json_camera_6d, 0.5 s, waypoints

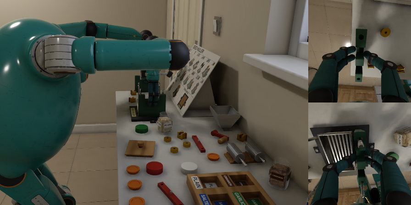R -9 -6 1245, -2 96 26, 13 26 -96, 14, tips 0 -14 144, 12 16 147, -12 16 147. L -48 -124 1626, -2 95 32, 18 32 -93, 18, tips 0 18 145, 12 -17 146, -12 -18 146. Base. Camera 1284, 2 -95 -32
{"right": {"position": [-0.009, -0.006, 1.245], "rotation": [0.991, -0.012, 0.131, 0.130, 0.264, -0.956], "gripper": 0.014, "thumb": [0.000, -0.014, 0.144], "index": [0.012, 0.016, 0.147], "middle": [-0.012, 0.016, 0.147]}, "left": {"position": [-0.048, -0.124, 1.626], "rotation": [0.984, -0.035, 0.174, 0.176, 0.319, -0.931], "gripper": 0.018, "thumb": [0.000, 0.018, 0.145], "index": [0.012, -0.017, 0.146], "middle": [-0.012, -0.018, 0.146]}, "base": [0.000, 0.000, 0.000]}

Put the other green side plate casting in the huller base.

{"right": {"position": [-0.008, -0.004, 1.245], "rotation": [0.991, -0.005, 0.132, 0.128, 0.268, -0.955], "gripper": 0.030, "thumb": [0.000, -0.024, 0.145], "index": [0.012, 0.022, 0.146], "middle": [-0.012, 0.022, 0.146]}, "left": {"position": [-0.048, -0.124, 1.626], "rotation": [0.984, -0.036, 0.174, 0.176, 0.318, -0.931], "gripper": 0.000, "thumb": [0.000, 0.004, 0.141], "index": [0.012, -0.005, 0.143], "middle": [-0.012, -0.006, 0.144]}, "base": [0.000, 0.000, 0.000]}
